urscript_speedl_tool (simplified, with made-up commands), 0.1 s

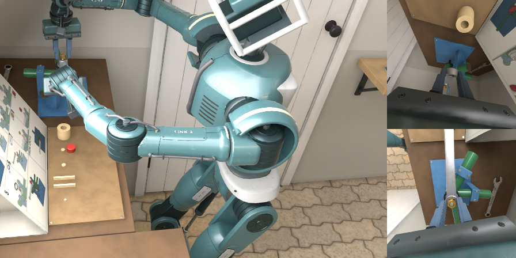R -295 873 1326, 0 100 1, -91 1 -41, 27. L -257 893 1159, -16 70 69, -97 1 -23, 27. Base. Camera 1040, 10 64 76, 99 -16 0

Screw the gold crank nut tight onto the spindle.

right: speedl(in_tool([0.000, 0.000, 0.000, 0.00, 0.00, -2.06]), a=5)
right: rq_move(193)
left: speedl(in_tool([0.000, 0.000, 0.000, 0.00, 0.00, 0.00]), a=5)
left: rq_move(200)
set_base([0.000, 0.000, 0.00])
